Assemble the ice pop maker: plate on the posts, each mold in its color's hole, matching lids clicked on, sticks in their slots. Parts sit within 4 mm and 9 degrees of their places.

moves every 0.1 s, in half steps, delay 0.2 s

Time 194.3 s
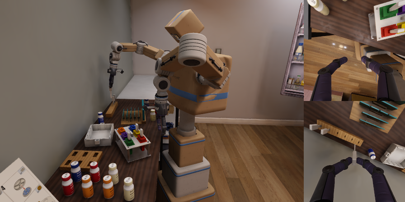C521 R418604628479597493538501408006t500488646i500510646e480533657 L509612462500600500476500597035t500526646i500475646e534515422

R538498392499460498500
R538498395499460498500
R536498392497460499500
R537498393497462499500
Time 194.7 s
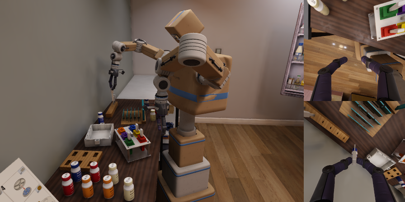C521 R425602606482598488562502421006t500488646i500510646e476529652 L509612462500600500476500597035t500526646i500475646e534515422

R537498393499462498500e467480440
R536498396500462500500e470476434
R537498393498460501500
R538498395497460499500
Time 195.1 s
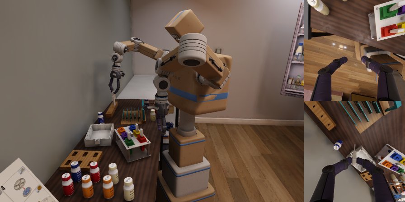C521 R432602584487598483581501442006t500488646i500510646e469526641 L509612462500600500476500597035t500526646i500475646e534515422

R536498396497462499500
R534498397499462498500
R534496397500462500500
R536496396498462501500
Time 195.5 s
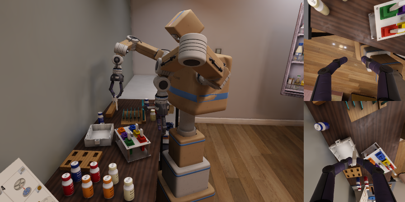C521 R440603561492598480595501468006t500488646i500510646e463522625 L509612462500600500476500597035t500526646i500475646e534515422

R536498396498462501500
R536498396497462499500
R535498394497462499500
R534500397498462501500
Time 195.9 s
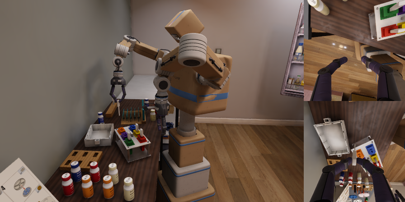C521 R447603539498598479600501495006t500488646i500510646e461521606 L509612462500600500476500597035t500526646i500475646e534515422

R532504401498462501500
R533508406498464501500
R527514422498470501500
R523520441498476501500
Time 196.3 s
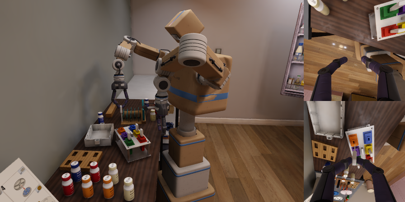C521 R455603517505598479597501523006t500488646i500510646e463522585 L509612462500600500476500597035t500526646i500475646e534515422

R514526464498482501500
R506528484498488501500
R504518495
hold
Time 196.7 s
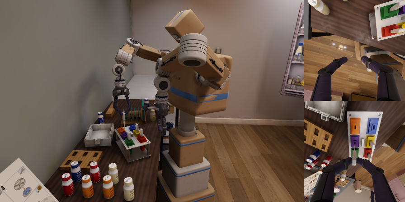C521 R459608503508598480591501541006t500488646i500510646e468526570 L509613461500600500476500597035t500526646i500475646e534515422

R502498503
hold
hold
hold
R502498506
